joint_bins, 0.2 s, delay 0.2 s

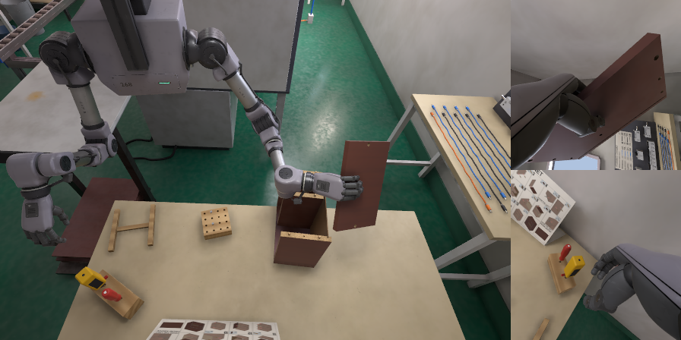R joints 7 3 126 3 -97 2, 463 -279 1089, -1 1 -100, 100 -1 -1, 42, tips 15 18 125, 23 76 126, 5 75 125, -13 76 122, -34 76 109. L joints 4 32 85 -66 -67 38, 459 642 1176, -17 96 -23, -81 -27 -52, 11, tips 15 -34 124, 22 -60 125, 5 -60 125, -12 -59 121, -31 -59 108. Torso joints 610. Base. Camera 866 249 1855, -60 10 -79, 12 99 3

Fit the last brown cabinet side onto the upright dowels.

128 128 128 128 128 128 113 128 128 128 128 128 128 128 128 128 128 128 128 128 128 128 129 117 128 105 119 156 0 128 128 128 128 128 128 128 128 128 128 128 128 128 128 128 128 128 128 128
